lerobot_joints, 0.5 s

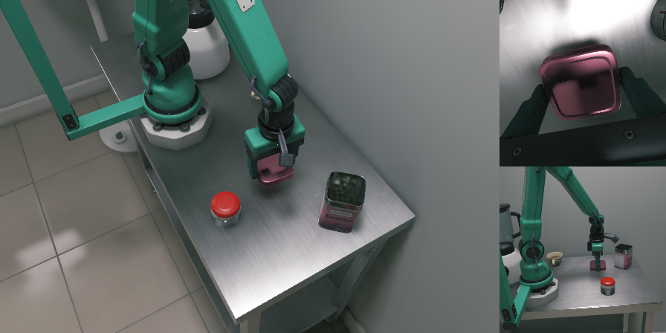R joints -23 8 138 34 28, 269 114 67, 0 0 -100, -9 -100 0, 81. Camera 702 -196 815, -50 29 -82, 49 87 1
{"j1.pos": -23.0, "j2.pos": 8.1, "j3.pos": 137.8, "j4.pos": 33.8, "j5.pos": 28.2, "grip.pos": 73}

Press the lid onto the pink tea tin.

{"j1.pos": -24.2, "j2.pos": 7.1, "j3.pos": 120.2, "j4.pos": 52.7, "j5.pos": 51.2, "grip.pos": 57}
